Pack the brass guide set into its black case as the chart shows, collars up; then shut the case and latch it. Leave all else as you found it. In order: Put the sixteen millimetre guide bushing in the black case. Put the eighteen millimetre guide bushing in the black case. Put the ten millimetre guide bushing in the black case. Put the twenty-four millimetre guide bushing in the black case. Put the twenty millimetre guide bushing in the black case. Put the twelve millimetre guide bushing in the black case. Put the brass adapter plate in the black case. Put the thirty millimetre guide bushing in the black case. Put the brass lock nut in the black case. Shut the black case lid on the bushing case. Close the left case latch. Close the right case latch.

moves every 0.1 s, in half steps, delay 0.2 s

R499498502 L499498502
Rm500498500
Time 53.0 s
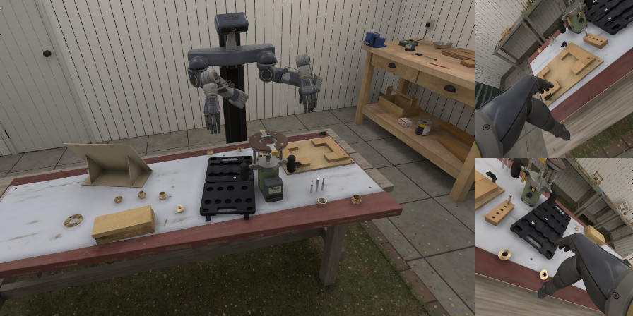C533 R470656560500600500510500401096t515488623i521606624m504606625r487607622l472604602e496652636 L583653601500600500490500599096t515512623i521394624m504394625r487393622l472396602e612651679

Ri498500500m500481499r500489501l500498501
Ri496500500m500456485r500458494l502476507
Ri495500500m502445462r502437467l506446496
Rm502458456r503449447l507439468
Ri498500500m502482469r502476456l505461455
Rr501496479l501489465
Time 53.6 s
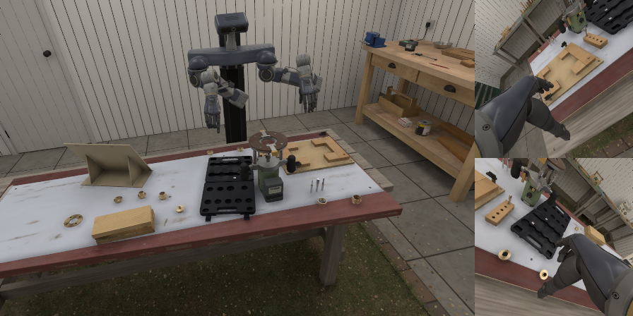C533 R470656560500600500510500401076t515488623i517605624m505553600r488551603l476563606e496652636 L583653601500600500490500599096t515512623i521394624m504394625r487393622l472396602e613651679

Rm500499494l500501483
R496500502t500501500i500499500m500500495r500501495
R473500501507506498500t500509501i500491501l501500497
R440498500518516497500t500513501i500488501
R409496498528524497500t500514499i499485495 L496498502
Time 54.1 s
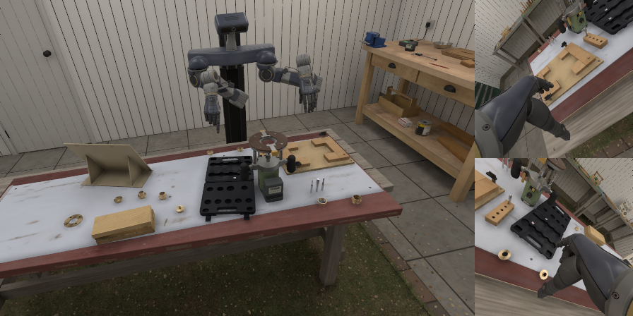C533 R470656560500600501510501400070t515489623i516604624m506544575r490540568l478539561e496652636 L583653601500600500490500599096t515512623i521394624m504394625r487393622l472396602e613651679

R387496496534530497500t500512493i500486489e455444432
R377496495537532496500t500513486i501486483e455416438
R378496498537532496500t500511485i501489488e446408440
R380496498537532496500t501511489i500497494e427416441 Le502500501
R379496497535532498500t500505494i500497498e409432441
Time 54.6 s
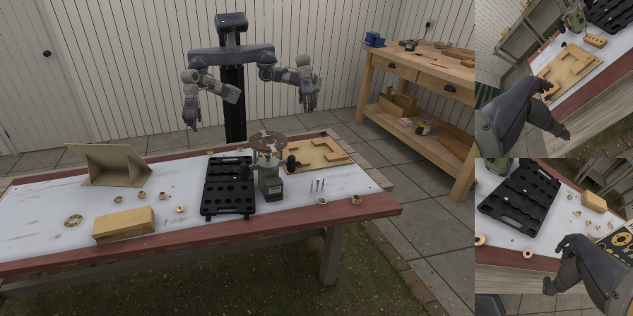C533 R440655560508594532483533407033t516513612i516577609m506544574r490540566l479539560e483634617 L583653601500600500490500599096t515512623i521394624m504394625r487393622l472396602e612651679

R392496497531528497500i500497500e404458450
R410498499525522497500t500501499i500499499e412474462
R442500502516514500500t501507499i501494498m500500498r500500498l500500498e442482479
R475498503t501502500i500499500m501500500r500499500l500500499
R497498503500502500500t501505499i501493498m500500499r500500499l500500499
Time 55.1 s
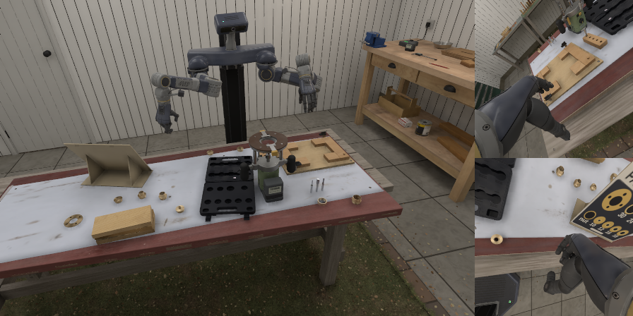C533 R415654560521583552465556425026t516519606i516574607m506544574r490540566l479539560e463623607 L583653601500600500490500599096t515512623i521394624m504394625r487393622l472396602e613651679

Rt500498501i500502501m500500501r500500501l500500501
hold
R518512500490496502500
R552530499477490507500
R584544499464484509500
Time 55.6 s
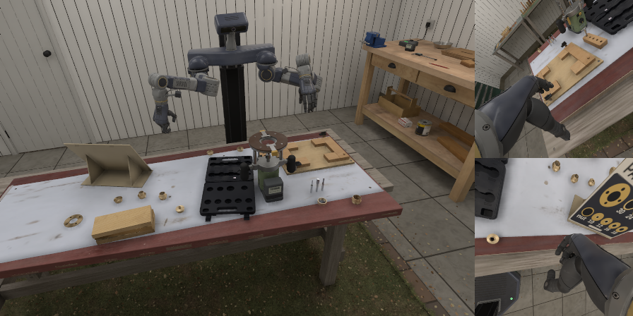C533 R415655560521583552464556425022t517521607i517573607m506544574r490540566l479539560e460621606 L583653601500600500490500599096t515512623i521394624m504394625r487393622l472396602e613651679

R602552498457480511500e624554573
R605558498454480512500
R602560501454480512500
R590554501456480510500
R571546501457482509500
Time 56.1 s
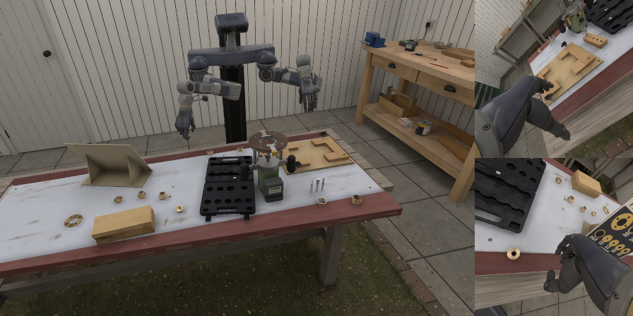C533 R439669557506598521474521406023t516521607i517573607m506544574r490540566l479539560e488634622 L583654602500600500490500599096t515512623i521394624m504394625r487393622l472396602e613651679

R553544502469488506500e532560578
R538546500e516538549
R524534499497498500500
R508516499
hold
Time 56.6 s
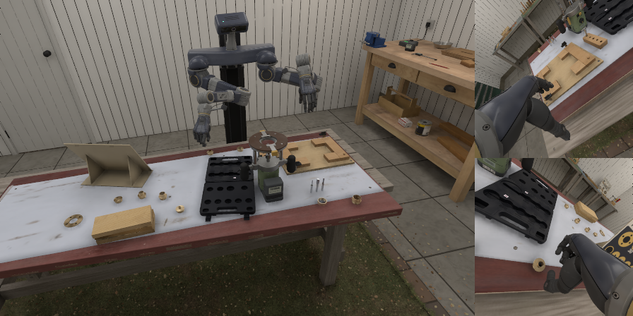C533 R455682556499600495484494401023t516521607i517573607m506544574r490540566l479539560e501652644 L583653602500600500490500599096t515512623i521394624m504394625r487393622l472396602e613651679

hold
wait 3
R497498503
hold
hold
R499502502t500501500i500499500
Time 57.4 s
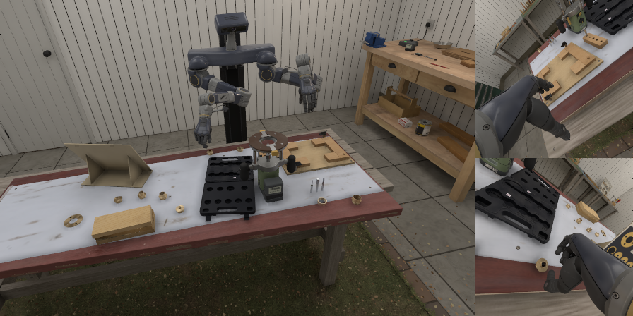C533 R455683556499600494485494401023t516521607i517573607m506544574r490540566l479539560e501653645 L583653601500600500490500599096t515512623i521394624m504394625r487393622l472396602e613651679

R501518498500502500500t500505500i500495500
R507534495
R508538496i501495500
R503536500
R502528501t501501499i500498500
R499520502t500498500i499500500
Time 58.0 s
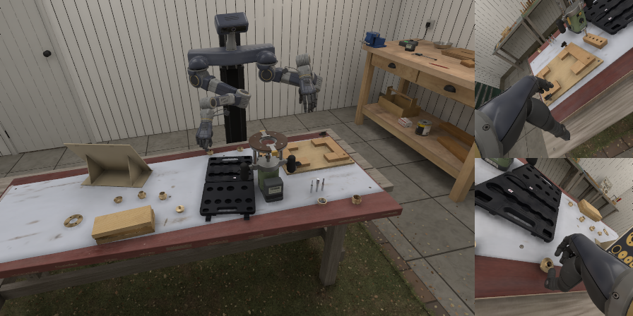C533 R457688555499600495484495401016t516525607i517569607m506544574r490540566l479539560e500657647 L583653601500600500490500599096t515512623i521394624m504394625r487393622l472396602e613651679

R499512502t501504498i501493498m500500499r500500499l500500499e500502503
Rt501513495i503485493m500500497r500500497l501500497e502498501
Rt502517494i504482491
Rt501512496i502487493m500500497r500500497
R499502502t501509498i501489495m500500497r500500497l501500497
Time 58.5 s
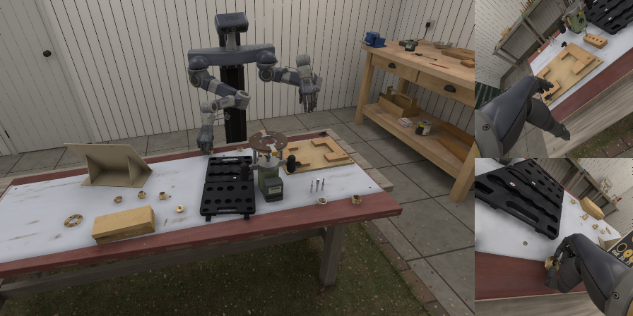C533 R457693555499600494484494401011t517528605i518564607m506544573r490540565l479539559e500659648 L583653602500600500490500599096t515512623i521394624m504394625r487393622l472396602e613651679

R499498502t500505499i499492497m500500497
R499494502t500502500i500494498m500500497r500500497
Rt500501500i500495498m500500497r500500497l500500498
Rt499499500i500496498m500500497
R499500502i500497498r500501499l500501499
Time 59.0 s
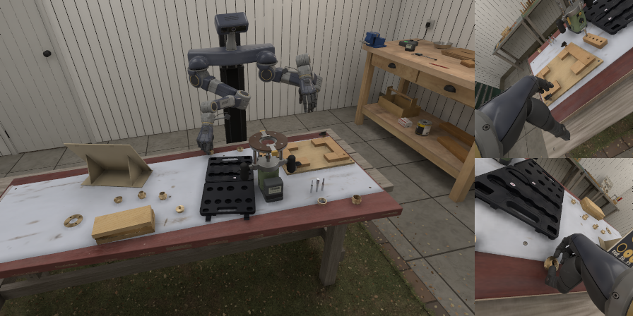C533 R457693555499600495484495401010t518529605i518565608m506544568r490540561l479539555e500659648 L583654601500600500490500599096t515512623i521394624m504394625r487393622l472396602e613651679

R499502502t499498500i500498499m500501500r500502500l500501500
Rm500500502r499502501l500501501
Ri500499500m500500503r499501502l500500502
Rt500499500m500499503r500500503l500499503
Ri500500499m500500503
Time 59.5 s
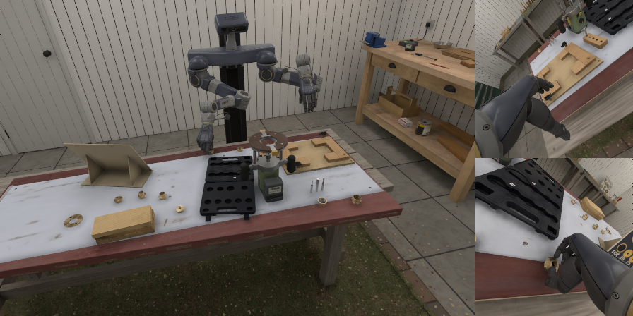C533 R457693555499600494484494401012t517527606i518564607m506544567r490541559l479540554e500659648 L583653601500600500490500599096t515512623i521394624m504394625r487393622l472396602e613651679

Rt500501500i500499499m500500503r500500503l501499502
Rt500504499i500497498m500500501r500500501l501500501
Rt500507498i501493497m500500498r500500498l500501499
Rt501508498i502491497m500500497l500500498
Rt501508498i502490496m500500497r500500497l501501498
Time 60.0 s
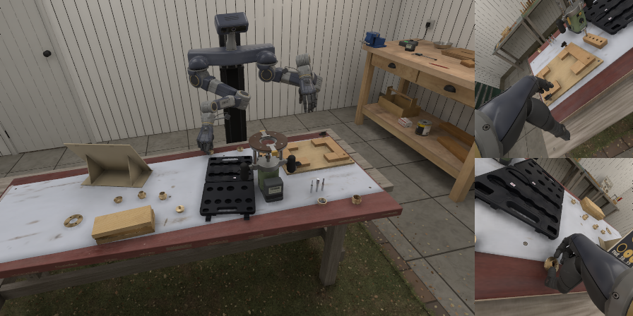C533 R457693555499600495484495401012t517528606i518564607m506544571r490541563l479539557e500659648 L583653601500600500490500599096t515512623i521394624m504394625r487393622l472396602e613651679

Rm500500497r500500497l501501498
Rt500508497i501490495m500500497l500501498
Rm500500497r500501497l500500498
hold
Rm500501498l500501498
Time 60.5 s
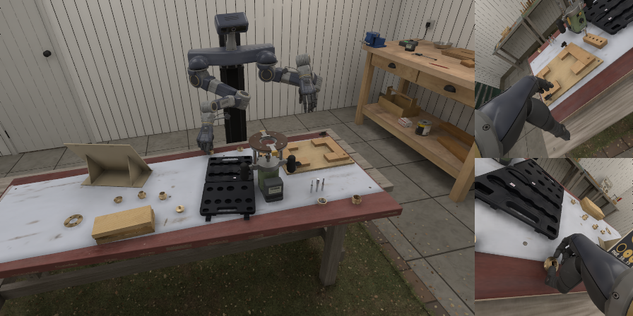C533 R457693555499600494484494401010t518529606i518564608m506544566r490541559l479541554e500659648 L583653601500600500490500599096t515512623i521394624m504394625r487393622l472396602e613651679

hold
Rr499501499
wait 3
Rt500504499i501494498
Rt499500500i500499500
Rt500498500i500502500
hold
hold
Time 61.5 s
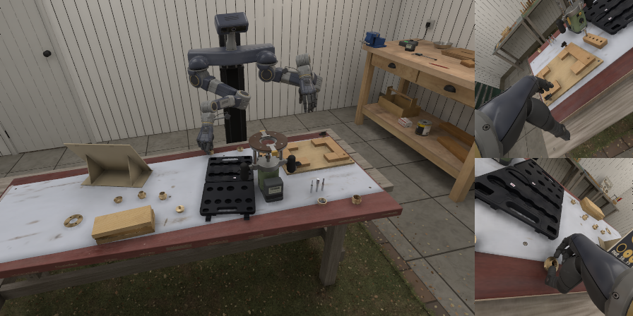C533 R457693555499600494484494401011t518529606i517564608m506545563r490543556l478542551e500659648 L583653602500600500490500599096t515512623i521394624m504394625r487393622l472396602e613651679

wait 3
Rt500499501
R497498500
R499494502
R499494502
Ri500501500m500499502r500499502l500499501
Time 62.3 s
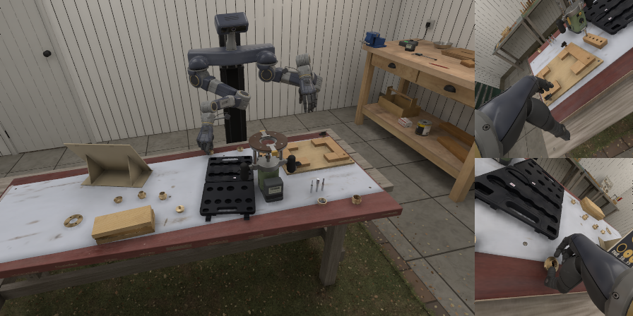C533 R457692555499600495484495401014t518527606i518566608m506545563r490543556l478542551e500659648 L583653601500600500490500599096t515512623i521394624m504394625r487393622l472396602e613651679

Rt500501500m500499506l501498503
R497502503m500498507r500498506l501498506
Rm500499507r500499504l500500504
Rm500500505l500500502
Rm500501504r500500502l500500502
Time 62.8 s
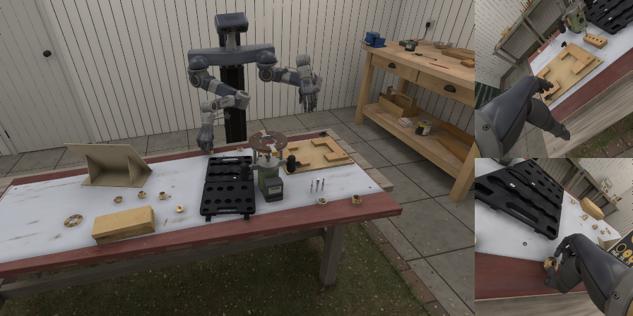C533 R457692555499600495484494401013t518527607i518567608m506543569r490541560l479539555e500659648 L583653601500600500490500599096t515512623i521394624m504394625r487393622l472396602e613651679

hold
Rr500500502
Rt500505500i501495500r500500503l501499502
Ri500495500
Ri500495500
Rt500501499i500497498
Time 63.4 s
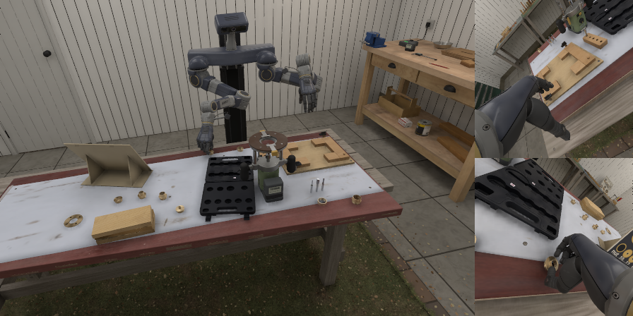C533 R457692555499600495484494401012t518528607i518566608m506544574r490540564l478539558e500659648 L583653601500600500490500599096t515512623i521394624m504394625r487393622l472396602e613651679

Rt500504497i501494496m500500498r500500498l500501498
Rt500508495i502491494m500500497r500500497l501500497
Ri502491495m500500497l501500497
Rt501510497i502490495m500500497r500500497l501501497
Rm500500497r500500497l501501497
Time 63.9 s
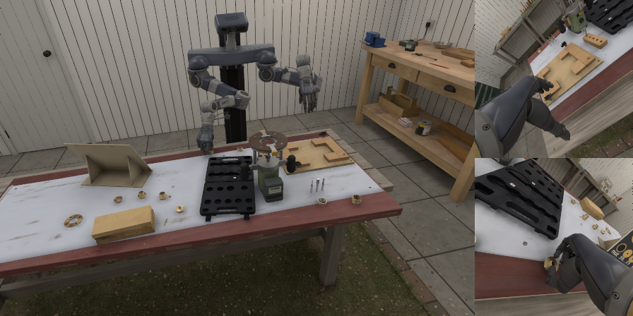C533 R457692555499600495484494401010t518529606i517565608m506544572r490540564l479539558e500659648 L583653601500600500490500599096t515512623i521394624m504394625r487393622l472396602e613651679

Rm500500497
Rm500500497r500501497l500500498
hold
Rm500500497r500501497l500500498
hold
Rm500500497r500501498l500501498
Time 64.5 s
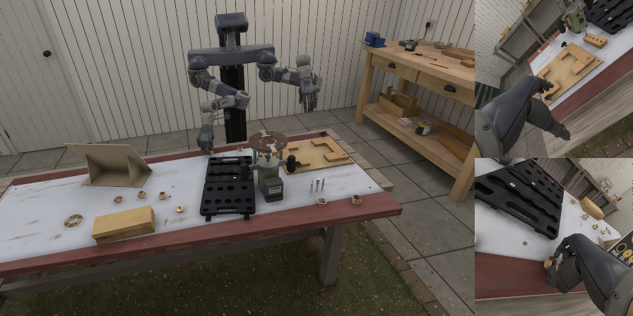C533 R457692555499600495484494401010t518530606i518565608m506544567r490541559l479540553e500659648 L583653601500600500490500599096t515512623i521394624m504394625r487393622l472396602e613651679

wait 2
Rt500504498i501494497
Rt500500499i500499500m500500501l500499501
Rt500498500i500502500r500500501
hold
R497500500
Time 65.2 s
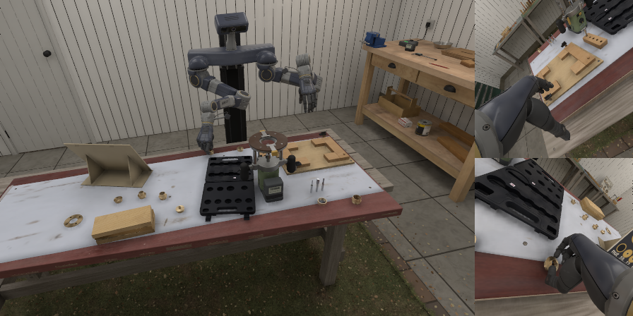C533 R457692555499600495484494401010t518530606i518565609m506544564r490542556l478540552e500659648 L583653601500600500490500599096t515512623i521394624m504394625r487393622l472396602e613651679

Rm500500502r500499501l501500501
Rm500500506r500498503l501499502
Rm500500506r500497503l501498503
Ri500500499m500500506r500499506l500500504
Rm500500504l500500503
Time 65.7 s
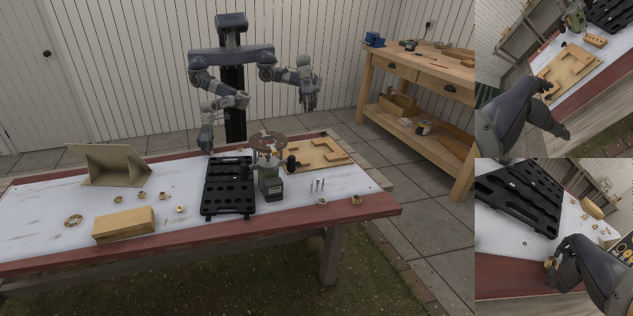C533 R457692555499600495484494401012t518528606i518567608m506543568r490540559l479539553e500659648 L583653601500600500490500599096t515512623i521394624m504394625r487393622l472396602e613651679

Rm500500503
R499498504494500498500r500500502l500500502
R499496507483500496500m500500501r500500502
R498498509480500496500
R498500509l500500502
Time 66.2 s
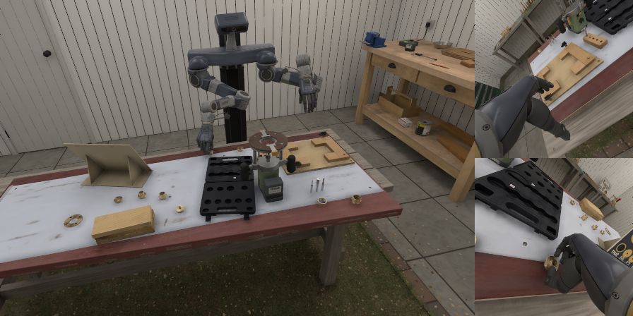C533 R457692556500599489484489402012t518528606i518567607m506543574r490540565l478539558e500661650 L583654601500600500490500599096t515512623i521394624m504394625r487393622l472396602e613651679

R498502506
hold
hold
Rt499500500
hold
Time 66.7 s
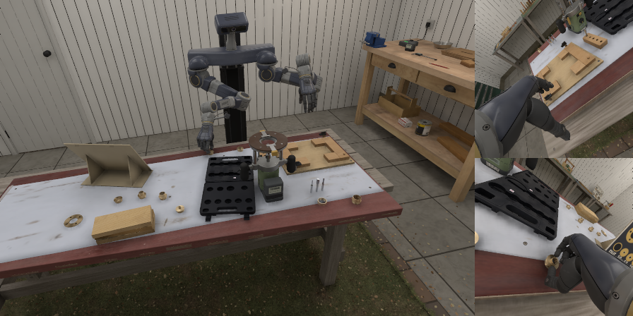C533 R457692556501599484484485403012t518528606i518567607m506543574r490540566l478539560e500663653 L583653601500600500490500599096t515512623i521394624m504394625r487393622l472396602e613651679

R498500499
R498498499
R498498499t500499501
R500500497
hold
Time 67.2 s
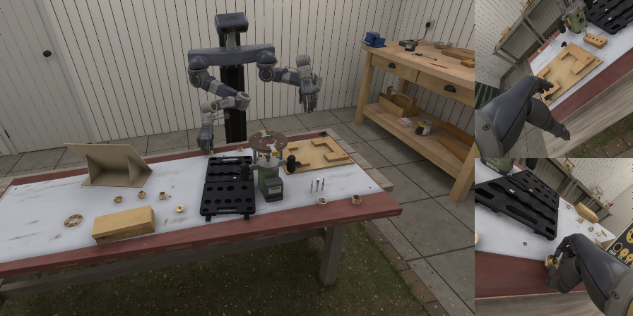C533 R457692556501599484484485403012t517528606i518567607m506543574r490540566l478539560e500663652 L583653601500600500490500599096t515512623i521394624m504394625r487393622l472396602e613651679

R497502500
R497502500
Rt501500500
hold
Rt500505500i500495500
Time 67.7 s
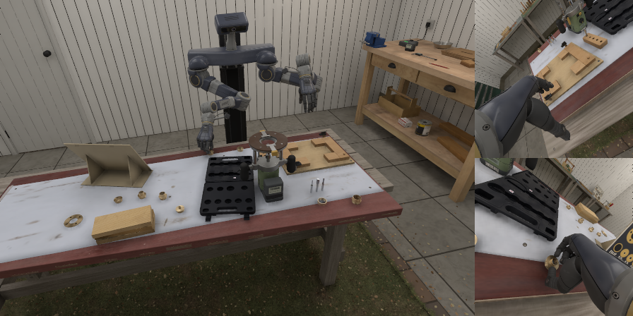C533 R457692556501599484484485403013t517527606i518567607m506543574r490540566l478539560e500663652 L583653602500600500490500599096t515512623i521394624m504394625r487393622l472396602e613651679

Rt500505500
Ri500495500
Ri500501500
Ri500501500
Rt500501500
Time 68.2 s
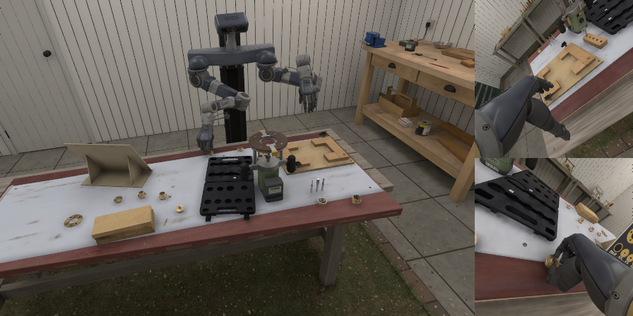C533 R457692555501599484484485403006t517532606i518563608m506543574r490540566l478539560e500663652 L583653601500600500490500599096t515512623i521394624m504394625r487393622l472396602e613651679

Rt500502501
Rt500503501
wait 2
Rt500498499i500497499l501500499
Rt501502498i501494497m500500498r500501498l501501498
Rt501506496i502491496m500500497r500500497l501500497
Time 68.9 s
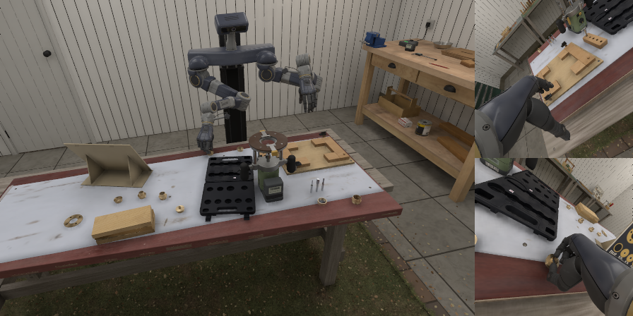C533 R457692555501599484484485403004t517536606i518565608m506543574r490540566l478539560e500663652 L583653601500600500490500599096t515512623i521394624m504394625r487393622l472396602e613651679

Rm500500497l501500497
Rt501507497i501493497m500500497r500500497l500500497
Rm500500497r500500497
Rt501507497i501492497m500500497l500500498
Rm500500497r500500497l501501498
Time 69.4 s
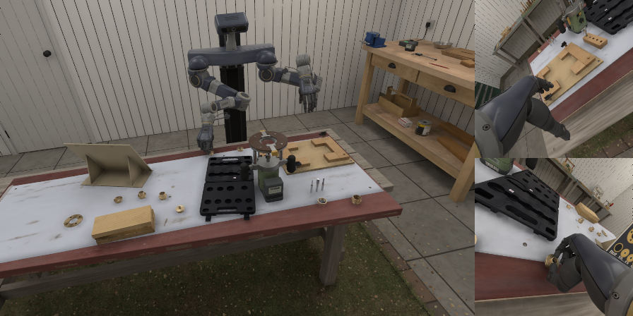C533 R457693555501599484484485403003t518535605i518562607m506543570r491540563l479539556e500663652 L583653601500600500490500599096t515512623i521394624m504394625r487393622l472396602e613651679

Rt501507497m500500497l501501498
R499490502e505488497
R497472503m500500497r499501498l500500498
R502450491500500497500
R512434469501498496500
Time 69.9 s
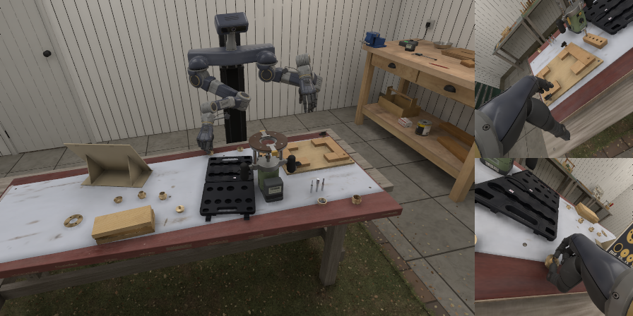C533 R457692555501599484484485403002t518535606i518562607m506544566r491540559l479540553e500662652 L583654601500600500490500599096t515512623i521394624m504394625r487393622l472396602e613651679

R528440440504492493500m500501499r500501499l500501499
R542462410507486485500e478438420
R549482398508482481500e466440415
R548490400509480479500t500508496r500501499l500501499
R541500418505484484500
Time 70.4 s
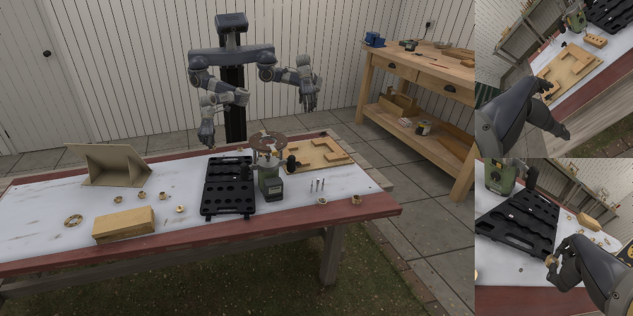C533 R464679543508599488488489401003t518535606i518562607m506544563r490541557l479541551e499650639 L583653602500600500490500599096t515512623i521394624m504394625r487393622l472396602e613651679

R532508441500492490500
R523508465
R511504486
R503500500498500499500
hold
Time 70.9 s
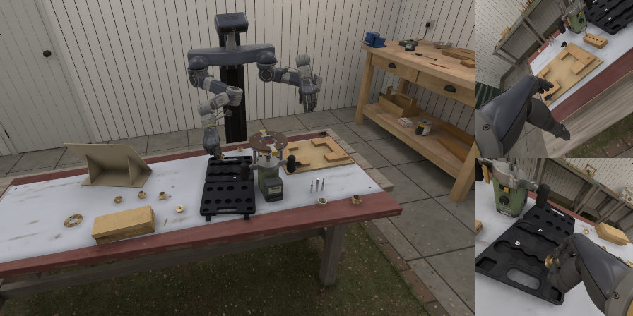C533 R474679523520598494499495400003t517536606i518562607m506544563r490542556l478542551e489643624 L583653601500600500490500599096t515512623i521394624m504394625r487393622l472396602e613651679

hold
R496520505499500494500
R495538506501500493500
R495536506501500496500e499510502
R496522505500500497500
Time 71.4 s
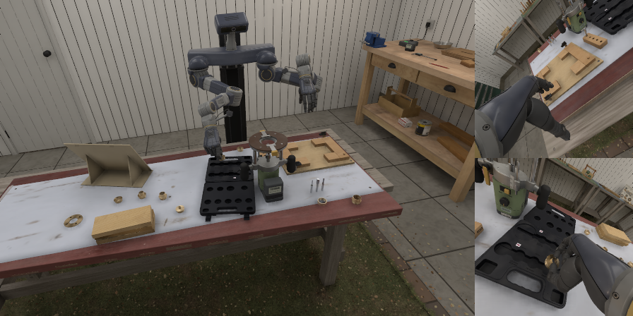C533 R475681523522597494499494400003t517536606i518562607m506544563r490542556l478542551e489644624 L583653601500600500490500599096t515512623i521394624m504394625r487393622l472396602e613651679

R496510502
R493504502
R493502502
R493502502501500506500
R499504502500500516500
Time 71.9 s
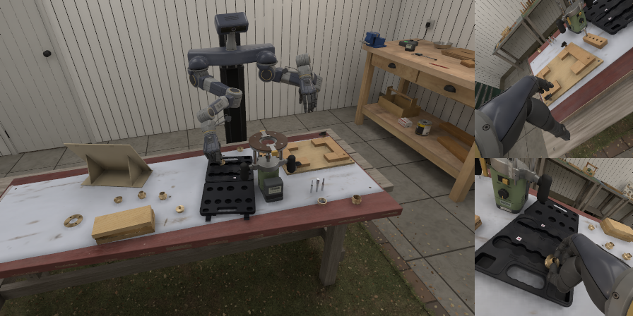C533 R474687524524597494498494400003t517536606i518562607m506544563r490542556l478542551e488646624 L583653601500600500490500599096t515512623i521394624m504394625r487393622l472396602e613651679

R504508501500500526500
R506510502499500527500
R506510502499500523500
hold
hold
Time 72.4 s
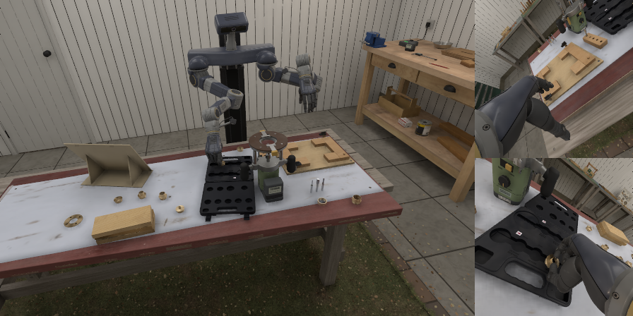C533 R474689524509599494499494400003t517536606i518562607m506544563r490542556l478542551e489649626 L583654601500600500490500599096t515512623i521394624m504394625r487393622l472396602e613651679

hold
Rt501504498i501496498
Rt500501500i500499500
R499496502t500498500i500501500
R499492502t500497500i500503500
R497480503t500496501i500504499
